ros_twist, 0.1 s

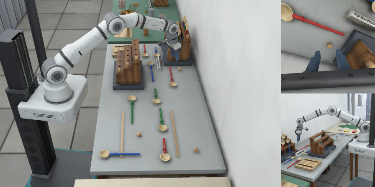R 672 450 972, 18 14 -97, -61 79 0, 38. Base. Camera 722 -1274 1969, -12 79 -60, 99 16 0

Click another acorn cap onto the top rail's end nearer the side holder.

twist: {linear: {x: 0.051, y: 0.043, z: -0.125}, angular: {x: 0.10, y: -0.04, z: 0.10}}
gripper: {position: 0.038}
cmd_vel: {linear: {x: 0.000, y: 0.000}, angular: {z: 0.00}}
